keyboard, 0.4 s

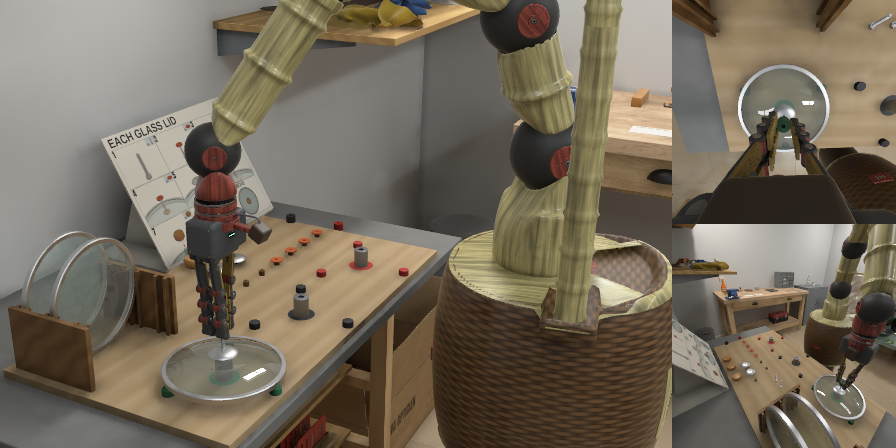R -175 655 1249, 0 100 0, 46 0 89, 19. Base. Camera 772, 0 37 93, 100 -1 0

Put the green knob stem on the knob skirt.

> d1 f10 x8
